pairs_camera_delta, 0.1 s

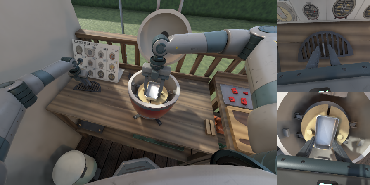R 75 5 617, -5 76 65, 97 20 -16, 65. L -427 -70 921, 3 44 90, 99 10 -8, 30. Base. Head -9 52. Camera 722, 0 -61 -79

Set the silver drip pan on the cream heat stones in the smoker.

R: position x=+0 y=+3 z=+3 rotation rx=+0.1 ry=+0.0 rz=+0.0 grip=-3 | L: position x=+0 y=+2 z=+5 rotation rx=+0.0 ry=-0.6 rz=-0.1 | base forward=+0 left=+0 turn_left=+0.0 | head pan=+0.1 tilt=+0.0
